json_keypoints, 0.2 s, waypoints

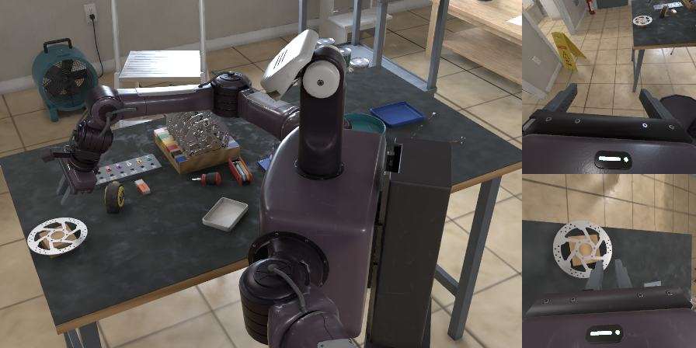R 692 -216 122, 52 0 -86, 65 -65 39, 20. L 318 485 278, 66 -50 -55, -70 -68 -22, 110. Base. Camera -68 868 1008, 20 -81 -56, -97 -24 -1
{"right": {"points": [629.8, -215.3, 225.1, 678.9, -202.6, 114.5, 704.9, -228.9, 130.3]}, "left": {"points": [238.5, 545.6, 344.8, 272.8, 440.9, 264.4, 363.4, 529.8, 292.3]}, "base": [0.0, 0.0, 0.000]}

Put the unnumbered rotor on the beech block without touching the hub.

{"right": {"points": [623.9, -215.6, 237.3, 672.5, -202.2, 126.6, 698.8, -228.4, 142.3]}, "left": {"points": [239.6, 545.3, 344.7, 273.9, 440.7, 264.1, 364.5, 529.6, 292.1]}, "base": [0.3, 0.1, 0.000]}
